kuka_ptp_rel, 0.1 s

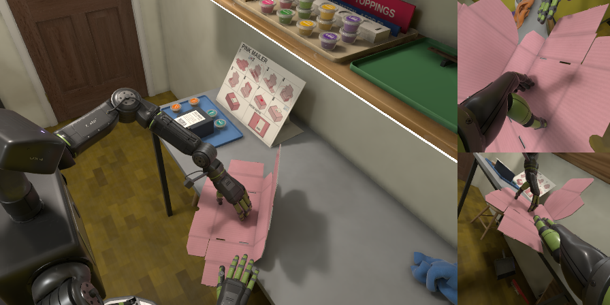R joints 24 81 -57 124 35 -7 29, 400 -223 801, 32 28 -91, 67 61 42, 30, tips 55 104 74, 27 143 97, 4 154 102, -17 145 98, -40 123 85. L joints 97 25 -119 85 108 -27 -21, 541 29 816, 9 2 -100, -36 93 -1, 84, tips 14 2 124, 21 -97 125, 4 -96 125, -13 -97 122, -27 -97 106. Torso joints 347. Base. Camera 165 -611 1775, 36 64 -68, 87 -50 0

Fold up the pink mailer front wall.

R: PTP_REL {A1 0.05, A2 0.02, A3 -0.02, A4 0.03, A5 0.03, A6 -0.03, A7 0.00}
L: PTP_REL {A1 2.58, A2 -0.82, A3 -3.64, A4 2.53, A5 -6.40, A6 2.79, A7 10.86}
L: GRIP(80.6)
L: SET_thumb({thumb_x 1.1, thumb_y 0.5, thumb_z -0.3})
